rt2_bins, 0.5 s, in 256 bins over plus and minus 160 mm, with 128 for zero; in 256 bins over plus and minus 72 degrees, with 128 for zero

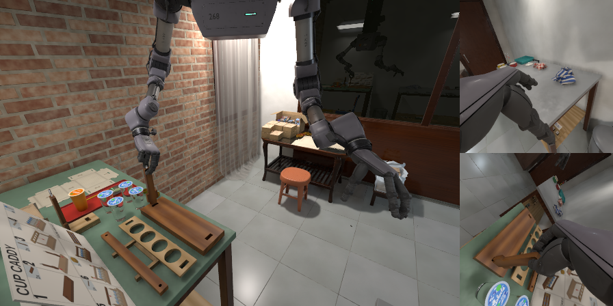R 214 -341 990, 32 -19 -93, 50 86 0, 7, tips 15 34 124, 21 55 126, 5 55 125, -12 43 56, -28 40 51. L 457 353 1050, 44 -22 -87, -75 -62 -23, 96, tips 15 12 123, 26 -105 124, 5 -106 125, -16 -106 122, -40 -102 103. Base. Camera 904 75 1380, -91 -11 -40, -11 99 -3

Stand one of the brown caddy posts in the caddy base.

0 131 131 122 130 129 128 255 128 128 128 128 128 128 128 128 128 128 128 128 128 128 128 128 128 128 128 128 128 0 128 128 128 128 128 128 128 128 128 128 128 128 128 128 128 128 128 128
